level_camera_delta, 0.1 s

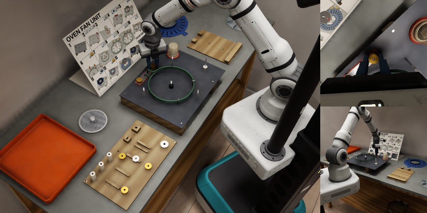R -32 1084 1083, 0 100 0, 95 0 31, 24. Base. Camera 1170, 0 79 61, 100 0 0

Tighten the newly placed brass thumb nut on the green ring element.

R500499500501558500476 B500500500
